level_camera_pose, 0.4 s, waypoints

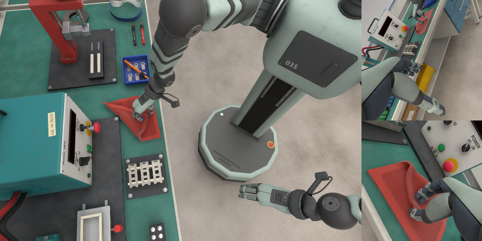R -114 742 354, 1 100 -1, -88 0 -47, 20, tips 13 22 104, 20 55 105, 5 54 106, -8 34 55. L 248 640 57, -1 100 1, 94 1 -35, 81, tips 13 10 103, 18 -89 104, 3 -89 105, -11 -90 102. Camera 760, 3 91 41, 100 -3 0
R472686339501600499412500453020t500500500i500500500m500500500r500500500 L562660264499600501594501465081t500500500i500500500m500500500r500500500

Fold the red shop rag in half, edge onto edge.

R471686338501600499412500453006t500506500i500492500m500491500r500500499
